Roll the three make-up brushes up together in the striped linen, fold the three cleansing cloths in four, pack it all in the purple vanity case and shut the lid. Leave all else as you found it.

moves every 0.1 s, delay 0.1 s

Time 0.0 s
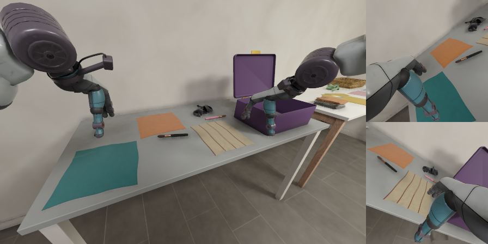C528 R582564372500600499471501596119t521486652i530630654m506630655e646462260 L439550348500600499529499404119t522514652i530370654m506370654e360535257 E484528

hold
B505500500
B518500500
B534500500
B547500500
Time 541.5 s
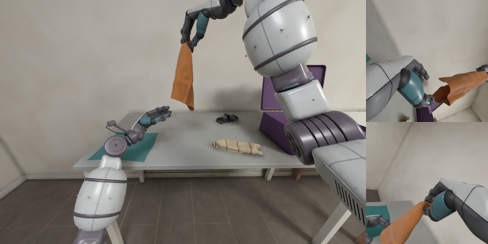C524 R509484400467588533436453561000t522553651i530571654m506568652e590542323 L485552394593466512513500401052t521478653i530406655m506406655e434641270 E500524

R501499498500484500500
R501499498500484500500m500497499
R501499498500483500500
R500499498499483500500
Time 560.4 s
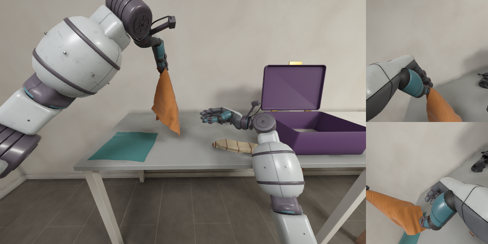C524 R530560402401517498498500600052t522522653i530594655m506594654e588626288 L483504405515587547510546412000t520451654i533440654m505438655e398542312 E500524

hold
hold
hold
hold
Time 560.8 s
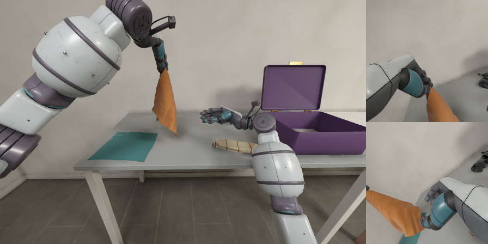C524 R530560402401517498498500600052t522522653i530594655m506594654e588626288 L483504405515587547510546412000t520451654i533440654m505438655e398542312 E500524

hold
hold
hold
hold
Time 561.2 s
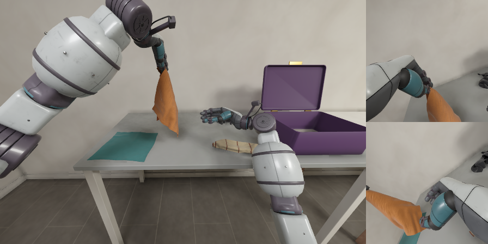C524 R530560402401517498498500600052t522522653i530594655m506594654e588626288 L483504405515587547510546412000t520451654i533440654m505438655e398542312 E500524

hold
hold
hold
hold
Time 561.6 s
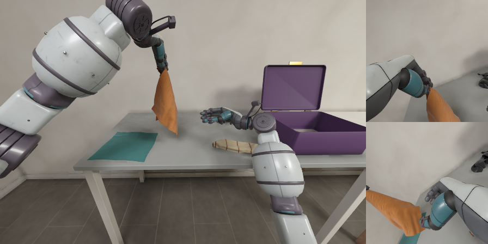C524 R530560402401517498498500600052t522522653i530594655m506594654e588626288 L483504405515587547510546412000t520451654i533440654m505438655e398542312 E500524

hold
hold
hold
hold
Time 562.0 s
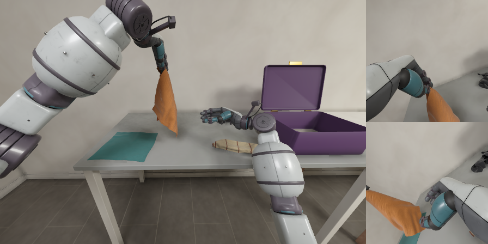C524 R530560402401517498498500600052t522522653i530594655m506594654e588626288 L483504405515587547510546412000t520451654i533440654m505438655e398542312 E500524

hold
hold
hold
hold
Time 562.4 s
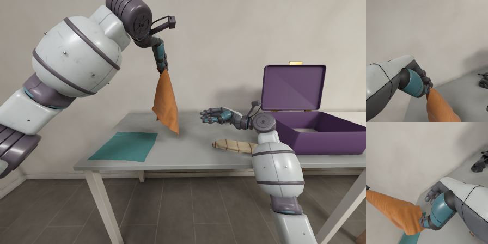C524 R530560402401517498498500600052t522522653i530594655m506594654e588626288 L483504405515587547510546412000t520451654i533440654m505438655e398542312 E500524

R500501500 L500501500
Re498499498 Le499499499
Re497496497 Le499497498
R500500500e498494495 L500500500e498496497
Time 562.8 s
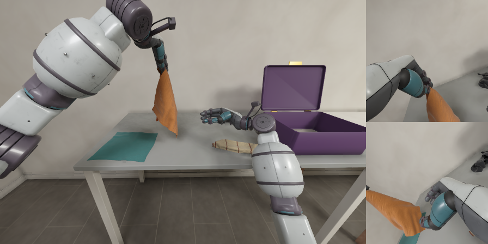C524 R530561402401517498498500600052t522522653i530594655m506594654e587627288 L483505405515587547510546412000t520451654i533440654m505438655e398542312 E500524

Re499493494 Le498496496
Re498491493 Le497495495
Re498490492 Le497493495
R500501500e498489491 Le497493494
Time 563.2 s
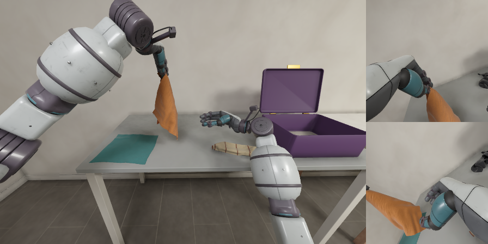C524 R530566403401517498498500600052t522522653i530594655m506594654e586629287 L483511407515587547510546412000t520451654i533440654m505438655e397546312 E500524

Re497487490 L500502500e497492494
Re497486490 Le496491493
R500502500e497486490 Le496491493
Re497486490 Le496491493
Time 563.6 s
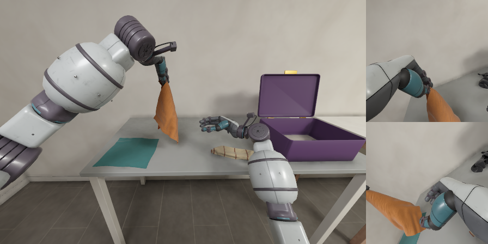C524 R530575406401517498498500600052t522522653i530594655m506594654e585632285 L483519409515587547510546412000t520451654i533440654m505438655e395551312 E500524

Re497485491 Le497490493
Re497485491 Le497491494
Re498485491 L500500500e497491494
Re498485492 Le497490494
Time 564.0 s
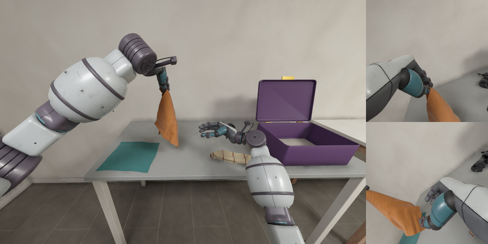C524 R530584408401517498498500600052t522522653i530594655m506594654e584635284 L483529411515587547510546412000t520451654i533440654m505438655e394556311 E500524

R500500500e497485492 Le497490494
Re497485493 Le497490494
Re498485493 Le497490494
Re498485493 L500500501e497489494
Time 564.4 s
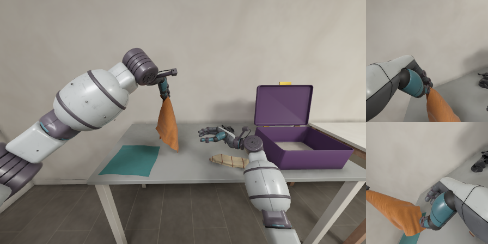C524 R530593410401517498498500600052t522522653i530594655m506594654e583637283 L483537413515587547510546412000t520451654i533440654m505438655e392561310 E500524

Re497484493 Le498489494
R500500500e497485494 L499499500e498490494
Re498488496 Le498492495
Re499492497 L500499500e499494497
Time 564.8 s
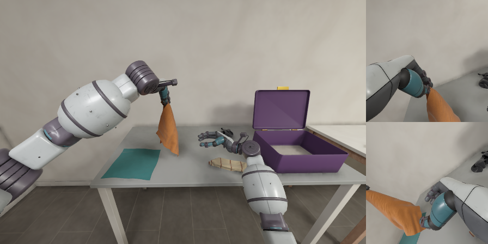C524 R530601412401517498498500600052t522522653i530594655m506594654e582639282 L482545416515587547510546412000t520451654i533440654m505438655e391565310 E500524

R500500500e499494498 Le500495498
Re499495499
R500498500
hold
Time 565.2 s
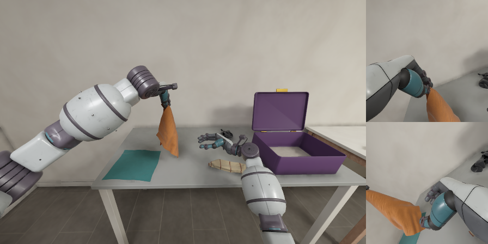C524 R530604413401517498498500600052t522522653i530594655m506594654e581639281 L483548416515587547510546412000t520451654i533440654m505438655e391566309 E500524

hold
hold
hold
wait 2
L500499499499504501500
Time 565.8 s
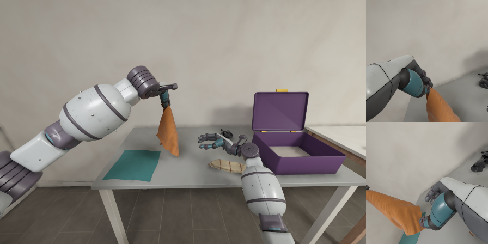C524 R530604413401517498498500600052t522522653i530594655m506594654e581639281 L483548416515587547510546412000t520451654i533440654m505438655e391565309 E500524

L500499498499508502500
L499499498499513502500
L499500498498516502500
L498499498497517502500
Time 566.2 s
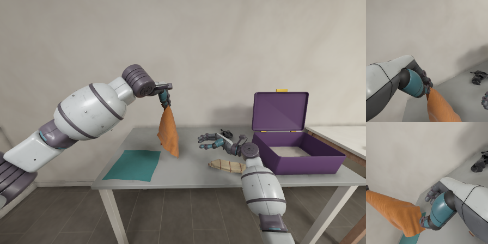C524 R530604413401517498498500600052t522522653i530594655m506594654e581639281 L483548416519588543496545411000t520451654i533440654m505438655e388565308 E500524

L499499497498518502500
L499499497498518502500
L499499497498518502500e493493496
L500499498498518503500
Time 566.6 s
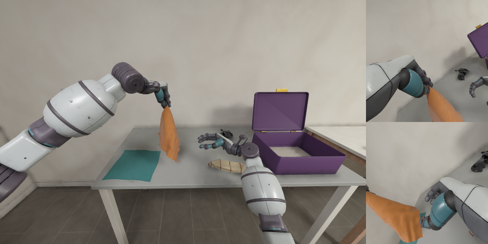C524 R530604413401517498498500600052t522522653i530594655m506594654e581639281 L483548414525590535472541413000t519451654i533440654m505438655e384564306 E500524

L500499498498517503500
L500500498497517502500
L500499498497518502500
L500500498497518502500
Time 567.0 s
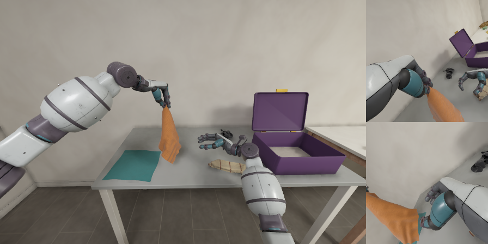C524 R530604413401517498498500600052t522522653i530594655m506594654e581639281 L483549413529592524450537422000t519451654i533440654m505438655e384562306 E500524

L500500497498517502500
L500500497499517503500
L501499497499517504500
L501499497499517504500
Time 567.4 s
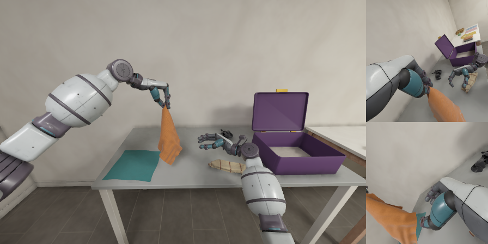C524 R530604413401517498498500600052t522522653i530594655m506594654e581639281 L483549411531594515430533437000t519451654i533441654m505438655e387561308 E500524

L501500497500517504500e513493509
L501500497500518504500
L501500497499518504500
L501501497499517504500
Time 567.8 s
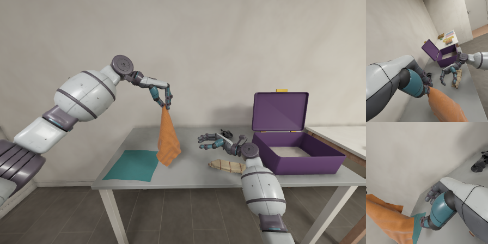C524 R530604413401517498498500600052t522522653i530594655m506594654e581639281 L483549409528596507414528457000t519451654i533441654m505437655e393558312 E500524

L502500497500517504500
L502500497500517504500
L501500496499517504500
L501500496499517504500
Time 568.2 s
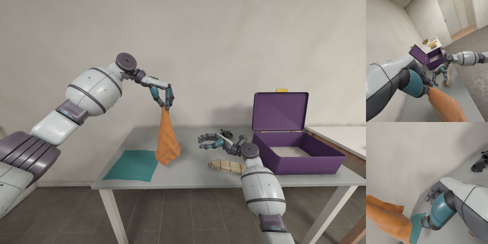C524 R530604413401517498498500600052t522522653i530594655m506594654e581639281 L484549407524597500405523480000t519451654i533441654m505437655e401555317 E500524

L502500497500517504500
L502501497500517504500e522483510
L502500496500517505500
L501500496501517505500
